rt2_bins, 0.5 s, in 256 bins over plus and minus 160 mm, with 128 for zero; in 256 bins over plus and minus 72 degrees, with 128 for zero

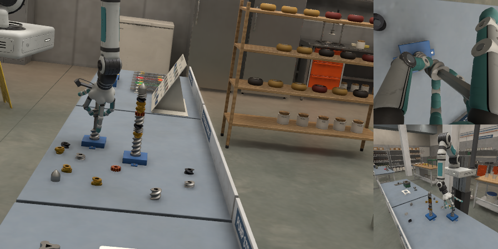R 319 318 137, -25 48 -84, 77 62 13, 32, tips 0 -22 146, 100 -32 140, 16 21 148, -13 19 146, -89 -29 145. Base. Camera 824 -1738 677, -7 97 -25, 99 10 13

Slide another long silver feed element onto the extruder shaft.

0 128 128 92 128 128 128 228 129 128 128 128 128 128 128 129 127 128 129 128 128 128 128 128 128 128
